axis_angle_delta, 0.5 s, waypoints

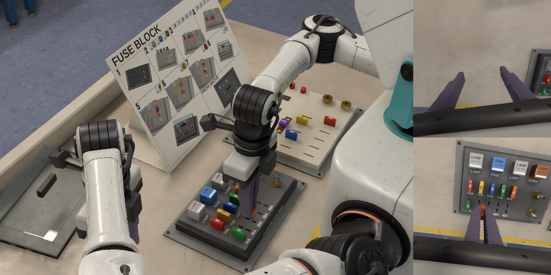R 325 53 70, 0 -1 -100, 13 -99 1, 8. L 391 335 146, 0 0 -100, 32 -95 0, 80. Base. Camera -100 726 953, 46 -59 -66, -79 -62 0

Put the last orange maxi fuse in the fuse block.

right position: -0.1 0.9 -1.9; rotation: 0.93 -0.36 -0.06 0.6; gripper: 0.0
left position: 0.0 0.0 0.0; rotation: -0.98 -0.18 0.01 0.1
base: 0.0 0.0 0.0
